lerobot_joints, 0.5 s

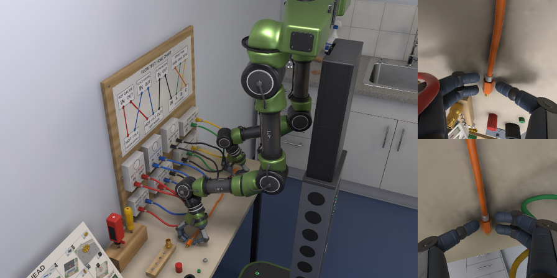R joints -18 -11 86 -4 -107 22, 325 -191 856, 19 -25 -95, 98 6 18, 24, tips 0 -21 129, 12 20 130, -12 20 131. L joints 7 -14 88 -16 -103 -1, 314 314 855, 17 26 -95, -99 2 -17, 24, tips 0 21 129, 12 -20 130, -12 -20 130. Torso joints 841. Base. Camera -260 1354 2106, 36 -76 -54, -91 -42 -1
{"right_j1.pos": -18.5, "right_j2.pos": -11.0, "right_j3.pos": 85.7, "right_j4.pos": -3.9, "right_j5.pos": -107.0, "right_j6.pos": 21.9, "right_grip.pos": 19, "right_thumb_x.pos": 0.0, "right_thumb_y.pos": -20.9, "right_thumb_z.pos": 129.3, "right_index_x.pos": 11.5, "right_index_y.pos": 20.1, "right_index_z.pos": 130.1, "right_middle_x.pos": -11.5, "right_middle_y.pos": 19.7, "right_middle_z.pos": 130.5, "left_j1.pos": 7.1, "left_j2.pos": -13.8, "left_j3.pos": 88.0, "left_j4.pos": -16.2, "left_j5.pos": -103.1, "left_j6.pos": -1.1, "left_grip.pos": 19, "left_thumb_x.pos": 0.0, "left_thumb_y.pos": 21.2, "left_thumb_z.pos": 129.3, "left_index_x.pos": 11.5, "left_index_y.pos": -20.0, "left_index_z.pos": 130.3, "left_middle_x.pos": -11.5, "left_middle_y.pos": -20.2, "left_middle_z.pos": 130.4, "t1.pos": 840.8, "forward.pos": 0.0, "left.pos": 0.0, "turn_left.pos": 0.0}

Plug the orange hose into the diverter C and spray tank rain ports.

{"right_j1.pos": -18.2, "right_j2.pos": -10.5, "right_j3.pos": 84.5, "right_j4.pos": -3.7, "right_j5.pos": -106.9, "right_j6.pos": 21.6, "right_grip.pos": 19, "right_thumb_x.pos": 0.0, "right_thumb_y.pos": -22.3, "right_thumb_z.pos": 130.3, "right_index_x.pos": 11.5, "right_index_y.pos": 20.1, "right_index_z.pos": 131.1, "right_middle_x.pos": -11.5, "right_middle_y.pos": 19.9, "right_middle_z.pos": 130.2, "left_j1.pos": 7.1, "left_j2.pos": -13.5, "left_j3.pos": 87.2, "left_j4.pos": -16.1, "left_j5.pos": -102.8, "left_j6.pos": -0.9, "left_grip.pos": 19, "left_thumb_x.pos": 0.0, "left_thumb_y.pos": 21.8, "left_thumb_z.pos": 129.4, "left_index_x.pos": 11.5, "left_index_y.pos": -19.9, "left_index_z.pos": 130.2, "left_middle_x.pos": -11.5, "left_middle_y.pos": -20.1, "left_middle_z.pos": 130.3, "t1.pos": 840.3, "forward.pos": 0.1, "left.pos": 0.0, "turn_left.pos": 0.0}
